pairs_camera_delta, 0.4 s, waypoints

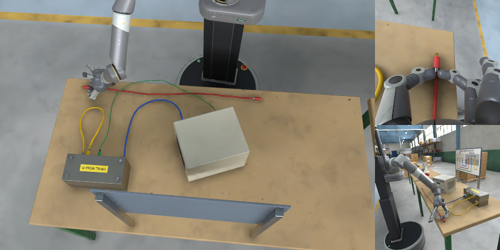R -497 -196 1790, -63 16 76, 9 -96 28, 3, tips 0 -16 158, 30 104 171, 0 10 161, -30 108 170. Base. Camera 2408, -3 -40 -91

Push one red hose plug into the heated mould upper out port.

position x=+4 y=-5 z=-48 rotation rx=+0.6 ry=-2.6 rz=-3.6 grip=-3 thumb thumb_x=+0 thumb_y=+8 thumb_z=-4 index index_x=+0 index_y=-8 index_z=+3 middle middle_x=+0 middle_y=-11 middle_z=-6 ring ring_x=+0 ring_y=-10 ring_z=+5 | base forward=+0 left=+0 turn_left=+0.0
